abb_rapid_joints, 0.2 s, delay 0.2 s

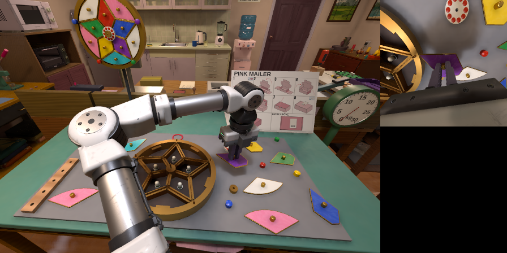R joints -44 110 79 113 67 92 89, 655 -118 946, 0 0 -100, 35 -94 0, 11. Torso joints 531. Base. Head 4 35. Camera 258 6 1340, 82 6 -57, 7 -100 0
MoveAbsJ [-44.3,110.0,78.6,112.6,67.4,92.2,89.1], vmax, fine, tool0;
g_MoveTo 10.9;
Set_torso [531.5];
Set_base [0.0,0.0,0.0];
Set_head [4.0,34.9];

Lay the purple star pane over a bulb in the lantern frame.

MoveAbsJ [-47.8,109.4,75.9,114.6,66.3,94.0,71.7], vmax, fine, tool0;
g_MoveTo 0.1;
Set_torso [532.7];
